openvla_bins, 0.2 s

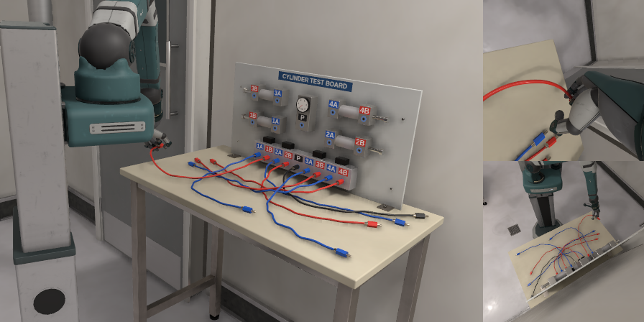R -284 -40 1641, 52 74 42, -76 17 62, 20, tips 17 23 106, 17 71 107, 6 43 74. Base. Camera 1396, 5 -95 -31

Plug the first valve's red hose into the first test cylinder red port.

128 129 126 132 149 148 52 128 128 128 128 128 128 128 128 128 128 128 128
